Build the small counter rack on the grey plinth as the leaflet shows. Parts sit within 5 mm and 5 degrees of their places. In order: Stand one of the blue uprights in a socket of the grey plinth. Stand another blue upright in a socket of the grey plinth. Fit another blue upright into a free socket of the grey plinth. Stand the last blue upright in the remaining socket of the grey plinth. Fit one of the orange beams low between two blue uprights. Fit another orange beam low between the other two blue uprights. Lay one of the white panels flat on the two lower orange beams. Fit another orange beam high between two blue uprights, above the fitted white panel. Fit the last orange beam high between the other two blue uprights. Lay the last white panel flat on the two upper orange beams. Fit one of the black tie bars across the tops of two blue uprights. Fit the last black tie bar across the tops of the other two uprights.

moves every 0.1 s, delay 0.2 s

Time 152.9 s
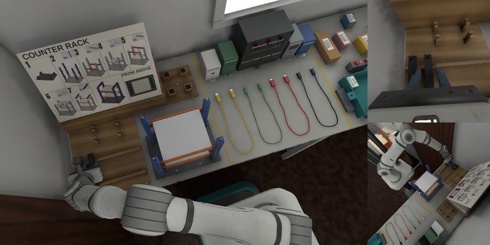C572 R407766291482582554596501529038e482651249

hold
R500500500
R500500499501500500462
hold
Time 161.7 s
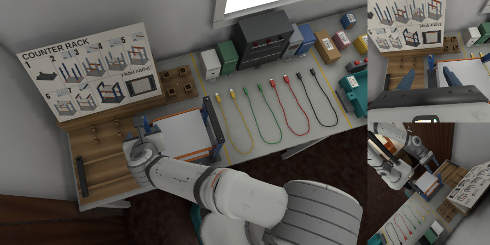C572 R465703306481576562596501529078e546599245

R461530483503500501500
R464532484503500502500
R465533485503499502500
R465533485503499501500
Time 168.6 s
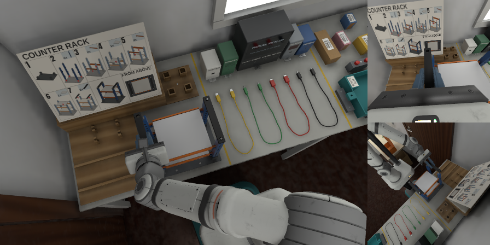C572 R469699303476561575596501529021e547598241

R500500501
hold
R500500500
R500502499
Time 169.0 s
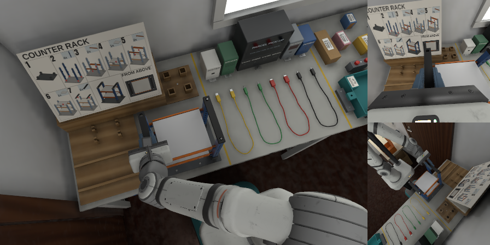C572 R471699304476561576596501529021e548598241

R500505500499499499500
R500506500
R501505500500500500500
R500505500
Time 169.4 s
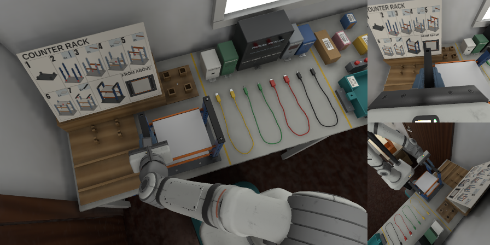C572 R471700304476562575596501529021e547598242

R500506500
R500506500
R501506500
R500505500
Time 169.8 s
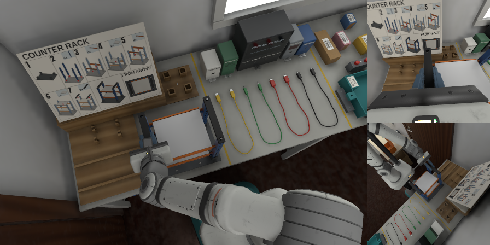C572 R471703304476562575596501529021e546599242

R500505500
hold
hold
hold
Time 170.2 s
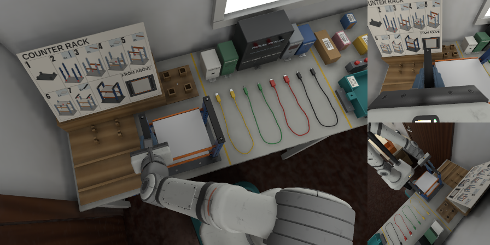C572 R471705304476562575596501530021e544599243

hold
R500501500500500500517
hold
hold
hold
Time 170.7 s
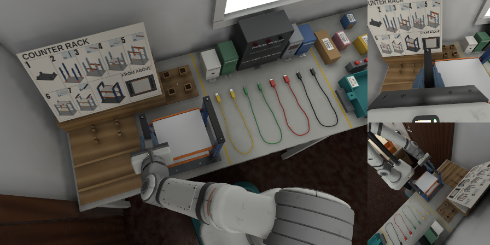C572 R471705304476562575596501530023e543599243

hold
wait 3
R500496499
R501492497
R502485494
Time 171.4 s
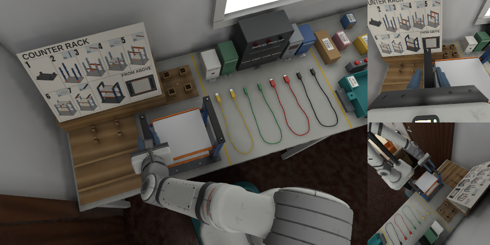C572 R471705304476562575596501530038e543599243

R503478491
R504472487
R505468482500500500540
R507467479500500500540
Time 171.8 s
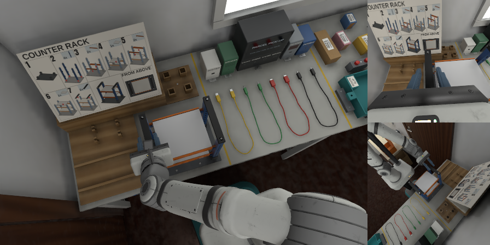C572 R472699301476562575596501529038e549598241

R507468477500500500540
R507472479500500500540
R505477483
R504484488
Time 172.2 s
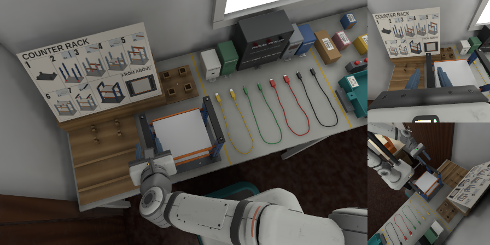C572 R475686293476562575596501530048e563596236

R502491493
R501496497
hold
hold
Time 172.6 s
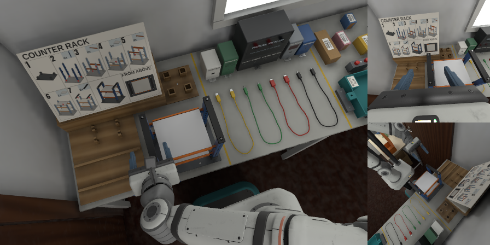C572 R477679287476562575595501530079e570595235

hold
hold
hold
hold
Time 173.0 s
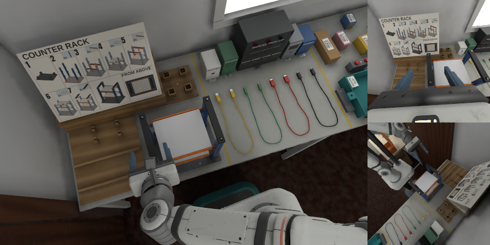C572 R477678287476562575595501530079e570595235

hold
hold
hold
hold
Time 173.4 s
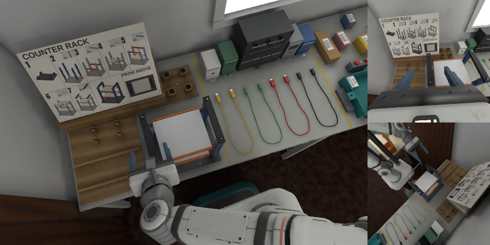C572 R477678287476562575596501530079e570595235

done
